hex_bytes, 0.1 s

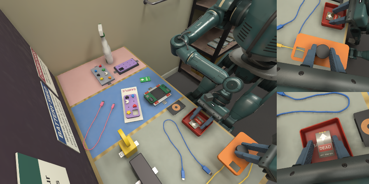R 232 564 263, -51 80 -33, -54 0 84, 48. L 306 467 113, -34 83 45, 79 0 61, 32. Base. Camera 584, -5 78 62, 100 7 0

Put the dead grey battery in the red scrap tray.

8388007B2800800800915800800800800800800FFF800800800
